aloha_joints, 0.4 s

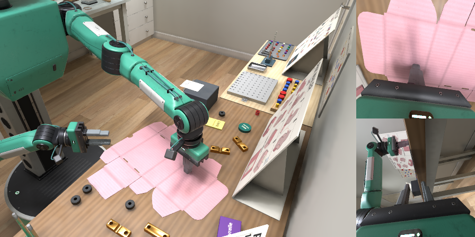R joints -14 7 -25 129 -164 26 -103, 482 -29 9, 84 54 -3, -4 1 -100, 32. L joints 85 -17 -81 5 79 -86 -83, 799 -5 14, 1 0 -100, -97 25 -1, 0. Torso joints 517. Base. Camera 1023 -470 632, -38 68 -63, 86 51 2
[1.491, -0.296, -1.420, 0.087, 1.386, -1.503, -1.442, 0.00, -0.243, 0.124, -0.428, 2.253, -2.856, 0.452, -1.799, 0.29, 0.517, 0.000, 0.000, 0.000]

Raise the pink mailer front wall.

[1.481, -0.287, -1.425, 0.104, 1.386, -1.500, -1.433, 0.00, -0.268, 0.056, -0.427, 2.217, -2.853, 0.405, -1.895, 0.29, 0.516, 0.000, 0.000, 0.001]
